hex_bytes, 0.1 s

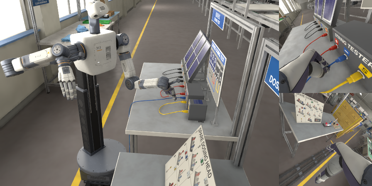R -351 538 1066, 0 100 0, 40 0 -92, 96, tips 15 -12 123, 21 106 124, 4 106 125, -13 107 122, -28 104 102. L 270 826 1536, 39 92 -5, -15 0 -99, 0, tips 15 -41 124, 23 -48 125, 6 -44 67, -10 -41 60, -21 -40 54. Base. Camera 863, 0 45 89, 100 0 0

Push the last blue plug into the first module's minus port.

80080080080080080000080080080080080080080080080080080080080080080080A7F87E67FB7FF80CFF88037F17FD80380C7FF8007FF7ED7FF7F47EB800800800800800800
